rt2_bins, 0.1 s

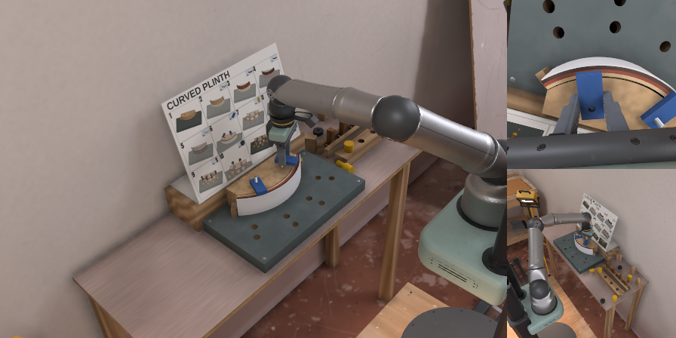R 541 258 981, 0 0 -100, -41 91 0, 29. Base. Camera -337 1166 1958, 58 -52 -63, -71 -70 -7

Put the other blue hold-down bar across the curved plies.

0 128 128 124 128 128 128 255 128 128 128
